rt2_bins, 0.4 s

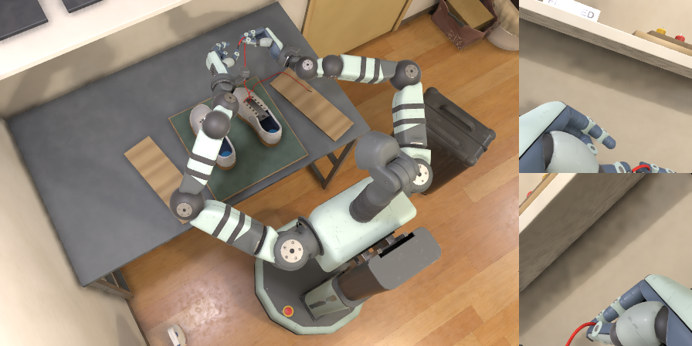R 641 15 1192, 41 91 8, 91 -42 3, 0, tips 12 36 105, 14 43 105, 5 37 56, -9 35 50. L 605 79 1230, 43 -84 -32, -90 -42 -10, 9, tips 13 -24 104, 13 -55 106, 5 -36 62, -8 -34 55. Base. Camera -35 455 2260, 26 -23 -94, -52 -85 6

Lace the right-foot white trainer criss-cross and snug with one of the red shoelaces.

0 168 68 112 94 128 139 255 128 128 128 128 128 128 128 128 128 128 128 128 129 138 94 163 112 92 227 128 128 128 128 128 128 128 128 128 128 128 128 128 128 128
